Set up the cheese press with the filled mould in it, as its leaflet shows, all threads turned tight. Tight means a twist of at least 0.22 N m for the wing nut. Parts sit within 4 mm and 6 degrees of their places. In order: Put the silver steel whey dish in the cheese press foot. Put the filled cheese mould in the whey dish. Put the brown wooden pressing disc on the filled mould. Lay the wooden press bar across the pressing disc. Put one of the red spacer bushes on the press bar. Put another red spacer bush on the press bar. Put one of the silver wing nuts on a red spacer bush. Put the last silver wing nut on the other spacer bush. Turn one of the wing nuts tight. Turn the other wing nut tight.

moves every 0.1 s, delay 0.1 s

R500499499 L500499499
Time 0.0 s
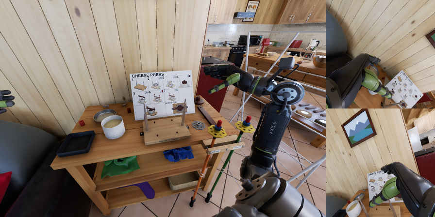C533 R544540357407532521506458590096t515488623i521606624m504606625r487607622l472604602e584609306 L398539316562516577578488439096t515512623i521394624m504394625r487393622l472396602e378590219 E467533

R500497499 L500497499
R499492499e500493500 L500492499e500493500
R499485499e499486500 L499486499e500486499
R500478499e500480500 L499479499e500480500
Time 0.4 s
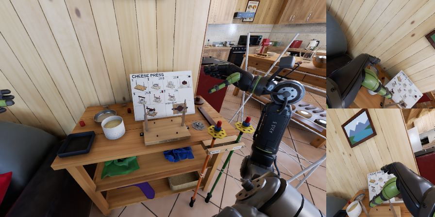C533 R544539357407532521506458590096t515488623i521606624m504606625r487607622l472604602e584609306 L398538316562516577578488439096t515512623i521394624m504394625r487393622l472396602e378589219 E467533

R500474499e502476501 L499475499e499477502
R500474499e502476501 L500474499e499476502
R500476499e501477501 L500476498e500477501
R499477498e500479500 L500478498e500479500
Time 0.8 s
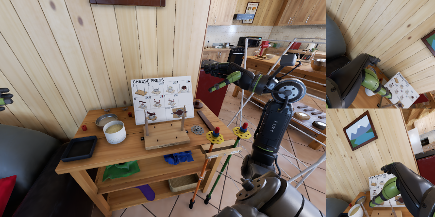C533 R544538357407532521506458590096t515488623i521606624m504606625r487607622l472604602e585608306 L398537316562516577578488439096t515512623i521394624m504394625r487393622l472396602e378589219 E467533

R499478498e500480500 L500479499e500480500
R500479499e500480500 L500479499e500480500
R500479499e499481500 L500479499e500480500
R500479498e499480500 L500479498e500480499
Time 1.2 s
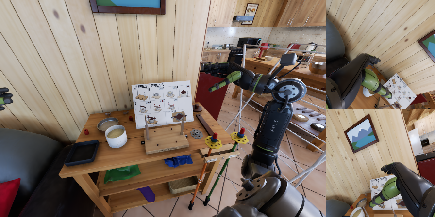C533 R544538357407532521506458590096t515488623i521606624m504606625r487607622l472604602e585608307 L398537316562516577578488439096t515512623i521394624m504394625r487393622l472396602e378588220 E467533

R500479498e500480499 L500480498e500480499
R500478498e500480499 L500479498e500480500
R500479498e499480499 L500479498e500480500
R500483499e497484498 L500483498e501483498
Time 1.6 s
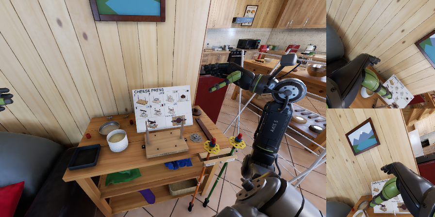C533 R544538357407532521506458590096t515488623i521606624m504606625r487607622l472604602e585608306 L398537315562516577578488439096t515512623i521394624m504394625r487393622l472396602e378589219 E467533

R500490499e497490497 L500490499e501489497
hold
L500499498
hold
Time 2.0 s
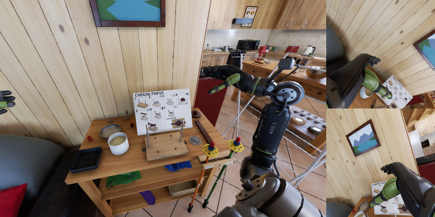C533 R544540357407532521506458591096t515488623i521606624m504606625r487607622l472604602e584610305 L398539315562516577578488439096t515512623i521394624m504394625r487393622l472396602e378590218 E467533

hold
hold
B502499497
B509494486
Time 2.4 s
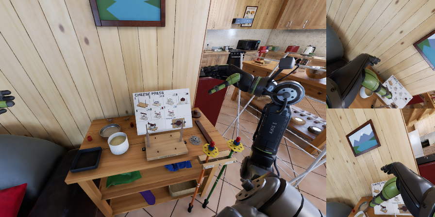C533 R544540357407532521506458590096t515488623i521606624m504606625r487607622l472604602e584609306 L398539315562516577578488439096t515512623i521394624m504394625r487393622l472396602e378590219 E467533

B518487469
B527481453
B534475441
B538472435
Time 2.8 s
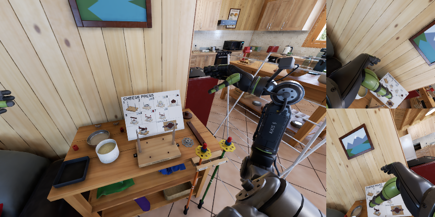C533 R544540358408532521506457590096t515488623i521606624m504606625r487607622l472604602e584609307 L398539316562516577578488439096t515512623i521394624m504394625r487393622l472396602e379590220 E467533

B539471434
B537473437
B532477445
B524482457
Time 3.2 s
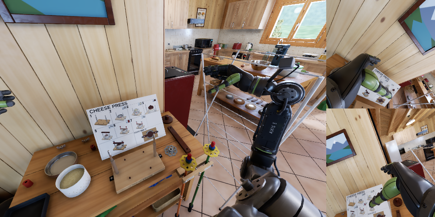C533 R544540357407532520506458591096t515488623i521606624m504606625r487607622l472604602e584609304 L398539315562516576578488439096t515512623i521394624m504394625r487393622l472396602e378590217 E467533

B515489473
B506496489
hold
hold
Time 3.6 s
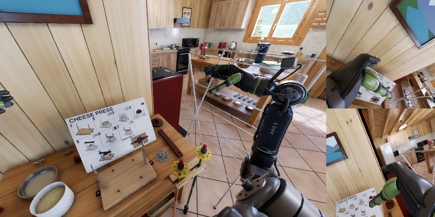C533 R544540356407532521506458590096t515488623i521606624m504606625r487607622l472604602e584609304 L398539314562516577578488439096t515512623i521394624m504394625r487393622l472396602e378590217 E467533

hold
hold
hold
hold
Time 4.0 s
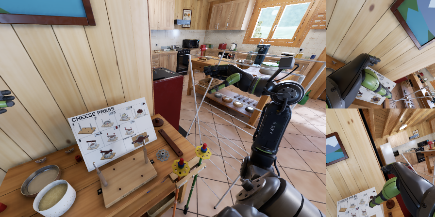C533 R544540357407532521506458591096t515488623i521606624m504606625r487607622l472604602e584609305 L398539316562516577578488439096t515512623i521394624m504394625r487393622l472396602e378590218 E467533

hold
hold
hold
E503501
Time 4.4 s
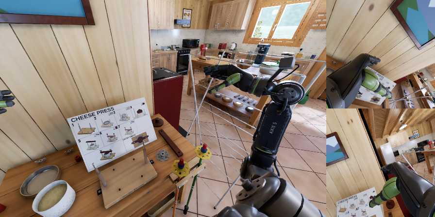C533 R544540357407532521506458590096t515488623i521606624m504606625r487607622l472604602e584609306 L398539315562516577578488439096t515512623i521394624m504394625r487393622l472396602e378590219 E467533

E521509
E551523
E584537
E605547
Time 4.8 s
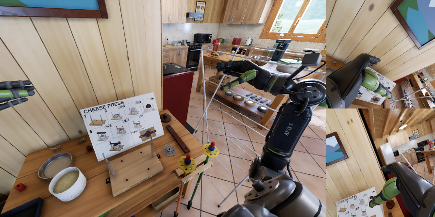C538 R566538348412532536521458588096t515488623i521606624m504606625r487607622l472604602e596607290 L415537332574516565567488426096t515512623i521394624m504394625r487393622l472396602e379588239 E477538

E608548
E590540
E557525
hold
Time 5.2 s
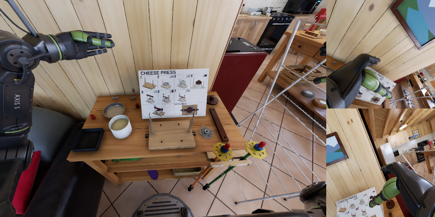C548 R608534314433532568554458573096t515488623i521606624m504606625r487607622l472604602e613603248 L462533358594516530532488406096t515512623i521394624m504394625r487393622l472396602e393584287 E500548

hold
hold
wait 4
Lr500502500
Li501500500m501500500r500520501l501508504
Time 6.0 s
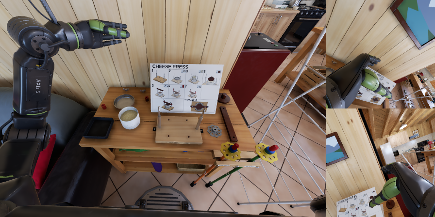C549 R611534310436532570557458571096t515488623i521606624m504606625r487607622l472604602e614603244 L467533359595516527529488405096t515512623i521394624m504394625r487394622l472396602e395584291 E502549

Li502500500m502500500r501552487l503537506
Lr502563458l507561486
Li502500500r502543447l506554461
Lr502515460l505528455
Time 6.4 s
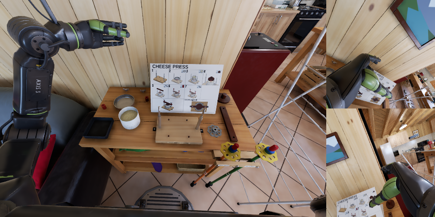C549 R611534310436532570557458571096t515488623i521606624m504606625r487607622l472604602e614603244 L467533359595516527529488405096t515512623i523395624m506394625r489459585l478456591e395584291 E502549

Lr501501486l501505473
Lr500500498l500500491
Lr500500498
Ri499500500m500493500r500499500 Lr500500498l500500498
Ri497500500m500467494r500480501l501492504 Lr500500498
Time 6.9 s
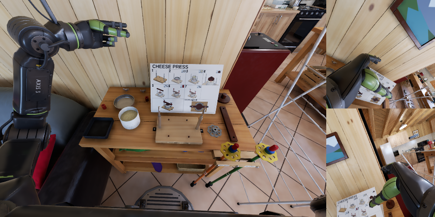C549 R611534310436532570557458571096t515488623i521606624m504606625r487607622l472604602e614603244 L467533359595516527529488405096t515512623i524395624m506394625r490460569l479462564e395584291 E502549

Ri495500500m501444473r501448487l503463506 Lr500500498l501500498
Ri495500500m502448457r502437457l507439486 Ll501500498
Rm501471460r502457447l506446461
Rr502485460l505472455 Ll500500499
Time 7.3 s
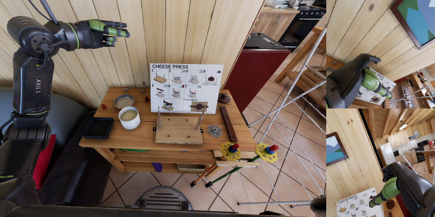C549 R611534310436532570557458571073t515488623i516605624m505547592r489545595l476553601e614603244 L467533359595516527529488405096t515512623i524395624m506394625r490460566l479461561e395584291 E502549

Rm501497492r501498486l501495473
Rm501500494r500500498l500500491
Rr500500498 Ll500499499
Rm500501497r500501497l500500498
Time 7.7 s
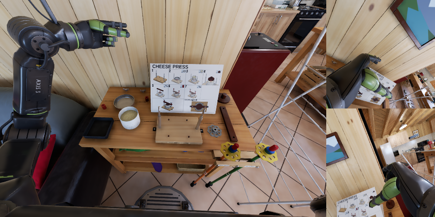C549 R611534310436532570557458571072t515488623i515605624m506543576r490540570l479538564e614603244 L467533359595516527529488405096t515512623i524395624m506394625r490460566l479461560e395584291 E502549

hold
Rr500500498l501500498
Rl501500498
hold
Rl500500499
hold
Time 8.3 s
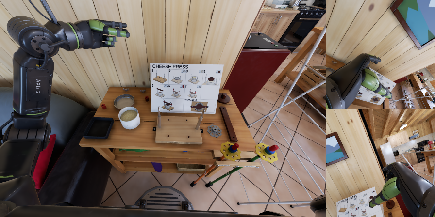C549 R611534310436532570557458571072t515488623i515605624m506544574r490540566l479539559e614603244 L467533359595516527529488405096t515512623i524395624m506394625r490460566l479461560e395584291 E502549

hold
Rl500501499
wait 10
L501499498500501498500
L503498496498503495500
L506497494497505492500e501503499
L509496493496507488500e500504498
